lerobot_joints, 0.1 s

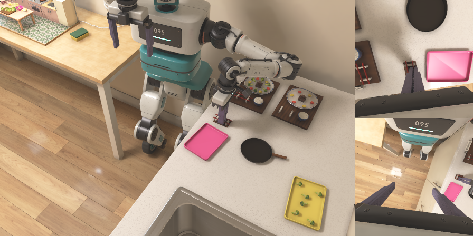R joints 151 3 -114 69 -28 99 -122, 373 4 278, 0 0 -100, 0 100 0, 128. L joints 64 78 -46 123 96 -108 -55, 346 361 20, 0 0 -100, 99 -14 0, 3. Torso joints 288. Base. Camera 1239 559 991, -63 -27 -73, -40 92 0
{"right_j1.pos": 151.1, "right_j2.pos": 2.9, "right_j3.pos": -114.4, "right_j4.pos": 69.2, "right_j5.pos": -27.6, "right_j6.pos": 99.2, "right_j7.pos": -122.4, "right_grip.pos": 100, "left_j1.pos": 63.8, "left_j2.pos": 78.3, "left_j3.pos": -45.6, "left_j4.pos": 122.7, "left_j5.pos": 95.9, "left_j6.pos": -108.4, "left_j7.pos": -55.0, "left_grip.pos": 2, "t1.pos": 288.2, "forward.pos": 0.0, "left.pos": 0.0, "turn_left.pos": 0.0}

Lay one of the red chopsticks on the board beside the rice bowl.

{"right_j1.pos": 151.1, "right_j2.pos": 2.9, "right_j3.pos": -114.4, "right_j4.pos": 69.2, "right_j5.pos": -27.6, "right_j6.pos": 99.2, "right_j7.pos": -122.4, "right_grip.pos": 100, "left_j1.pos": 63.8, "left_j2.pos": 78.3, "left_j3.pos": -45.5, "left_j4.pos": 122.7, "left_j5.pos": 95.9, "left_j6.pos": -108.4, "left_j7.pos": -55.0, "left_grip.pos": 0, "t1.pos": 288.2, "forward.pos": 0.2, "left.pos": -0.1, "turn_left.pos": 0.0}
